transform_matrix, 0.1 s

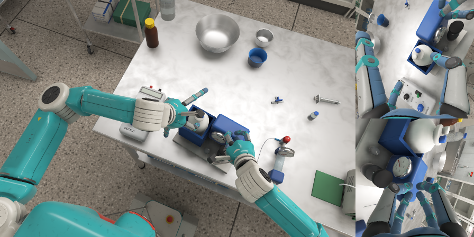R 492 -173 171, 70 33 -64, 71 -44 55, 14, tips 0 -14 123, 13 0 123, 0 13 123, -15 0 124. L 490 -9 222, 50 -27 -82, -46 -89 1, 84, tips 0 49 123, 96 0 109, 0 -49 123, -96 0 109. Camera 201 -106 929, 35 15 -93, 38 -92 -1
right matrix: 0.100 0.711 0.696 0.492 0.835 -0.441 0.331 -0.173 0.542 0.548 -0.638 0.171; gripper: 0.014; thumb: 0.000 -0.014 0.123; index: 0.013 0.000 0.123; middle: 0.000 0.013 0.123; ring: -0.015 0.000 0.124
left matrix: 0.728 -0.464 0.504 0.490 -0.376 -0.886 -0.271 -0.009 0.573 0.008 -0.820 0.222; gripper: 0.084; thumb: 0.000 0.049 0.123; index: 0.096 0.000 0.109; middle: 0.000 -0.049 0.123; ring: -0.096 0.000 0.109

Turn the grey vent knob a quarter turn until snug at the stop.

right matrix: 0.171 0.657 0.734 0.466 0.818 -0.510 0.266 -0.137 0.549 0.555 -0.625 0.161; thumb: 0.000 -0.013 0.123; index: 0.014 0.000 0.123; middle: 0.000 0.014 0.123; ring: -0.014 0.000 0.123
left matrix: 0.730 -0.464 0.502 0.473 -0.377 -0.886 -0.270 0.027 0.570 0.008 -0.822 0.244; gripper: 0.085
